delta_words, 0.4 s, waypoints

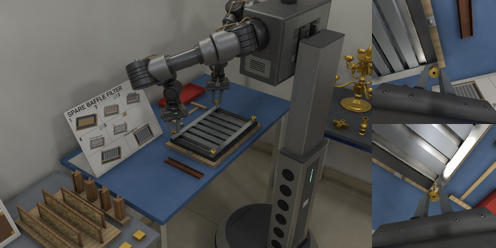R 148 1019 1793, 0 100 0, -99 0 -16, 25. L -63 1019 1524, 0 100 0, -92 0 -39, 24. Base. Camera 1949, -1 54 84, 100 1 0

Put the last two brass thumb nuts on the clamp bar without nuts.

R right 1 down 10 close 24 L down 10 close 24 B500500500
